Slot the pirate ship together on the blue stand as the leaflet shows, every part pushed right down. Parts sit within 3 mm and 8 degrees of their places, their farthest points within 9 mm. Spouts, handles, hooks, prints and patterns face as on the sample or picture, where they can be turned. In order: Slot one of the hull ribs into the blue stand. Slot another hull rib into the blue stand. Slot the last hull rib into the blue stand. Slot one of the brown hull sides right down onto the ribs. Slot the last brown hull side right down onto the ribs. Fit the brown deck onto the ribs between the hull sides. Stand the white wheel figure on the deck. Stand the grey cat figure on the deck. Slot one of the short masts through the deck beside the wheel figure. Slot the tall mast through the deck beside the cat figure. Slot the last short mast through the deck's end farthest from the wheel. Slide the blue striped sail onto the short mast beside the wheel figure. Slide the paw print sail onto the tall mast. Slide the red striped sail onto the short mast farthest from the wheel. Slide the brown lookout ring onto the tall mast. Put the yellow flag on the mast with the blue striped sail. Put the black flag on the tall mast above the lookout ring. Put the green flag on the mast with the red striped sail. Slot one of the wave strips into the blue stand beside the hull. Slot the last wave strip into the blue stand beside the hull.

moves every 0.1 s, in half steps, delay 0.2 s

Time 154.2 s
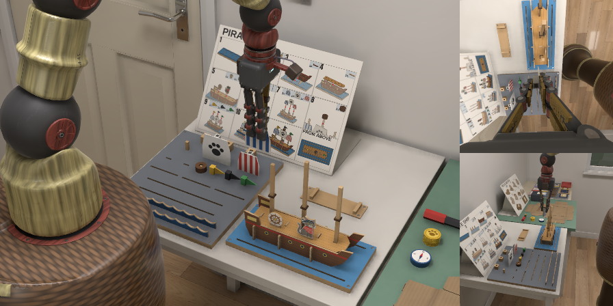C537 R513737587500600501449501414015e467583544

R511522485498498500500
R500518496
hold
hold
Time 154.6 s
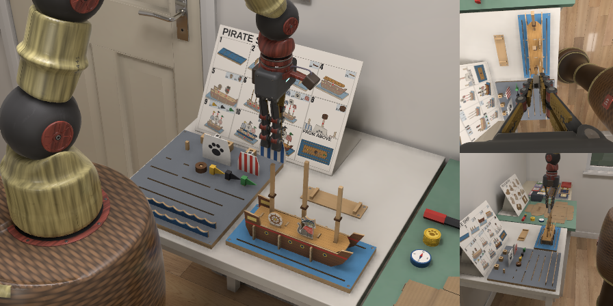C537 R519738578500600500450500413015e471584541

hold
hold
hold
R500498500
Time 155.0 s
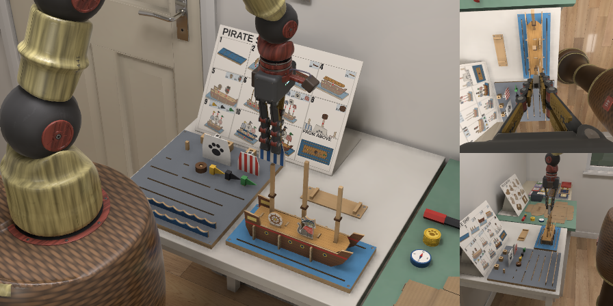C537 R519739578500600500450500413015e471584541

R498500502
hold
hold
hold
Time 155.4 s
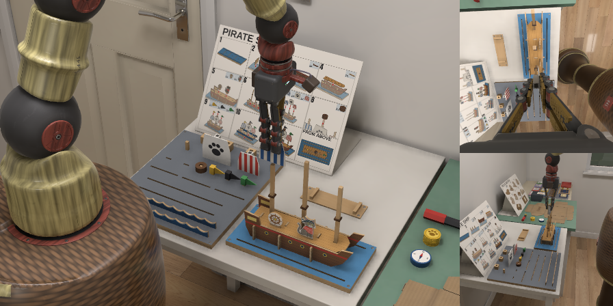C537 R519740578500600500450500413015e471585541

R500504498498500500500
R500512500
R498516500498500500500
R498516500498500500500
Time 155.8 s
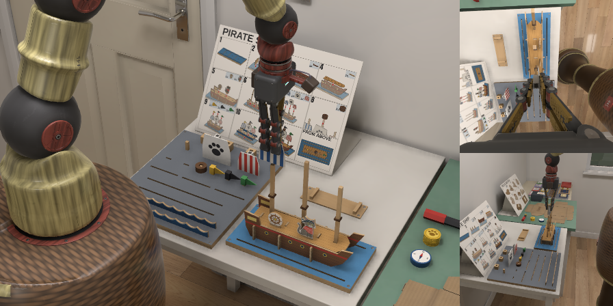C537 R519741579500600499450499413015e471585542

R498522498
R498530498
R498546496
R500560496
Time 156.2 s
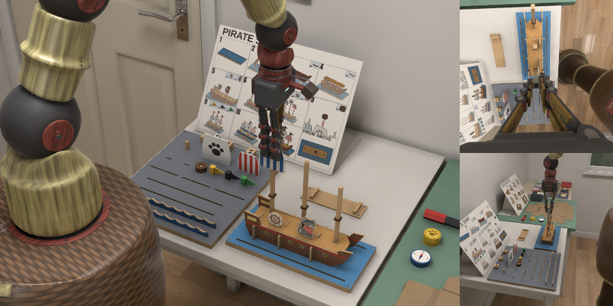C537 R519745579500600498450498413015e473588544

R498564496
R498558496
R498544496502500500500
R498534496
